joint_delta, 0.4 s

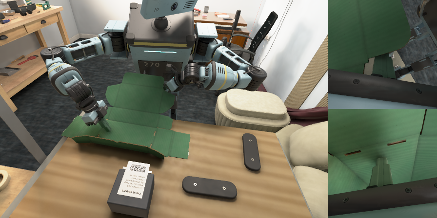R joints 114 55 -89 102 -80 66 -36, 532 -223 36, 9 41 -91, -98 20 -1, 0. L joints 106 42 -80 132 110 -59 -39, 288 21 97, -37 -62 -69, -85 52 -1, 0. Torso joints 373. Base. Camera 1054 25 627, -75 1 -66, -2 100 3

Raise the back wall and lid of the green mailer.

R487492490489491492497501 L581479570407581490565500 T497 B500500500
